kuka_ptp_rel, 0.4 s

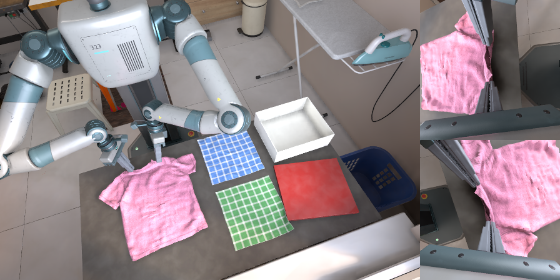R joints 56 41 -101 141 -145 84 -143, 357 -125 46, 20 16 -97, 90 -42 12, 2. L joints 70 16 -121 138 28 -86 48, 350 8 47, 31 -20 -93, -95 -13 -29, 2. Torso joints 719. Base. Camera 948 153 1048, -53 9 -85, 28 96 -7

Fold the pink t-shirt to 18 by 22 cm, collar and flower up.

R: PTP_REL {A1 -2.04, A2 -1.44, A3 -1.87, A4 0.87, A5 -4.32, A6 1.95, A7 0.69}
R: GRIP(2.7)
L: PTP_REL {A1 -2.91, A2 -1.49, A3 -2.55, A4 1.10, A5 -4.69, A6 -5.60, A7 1.98}
L: GRIP(1.7)
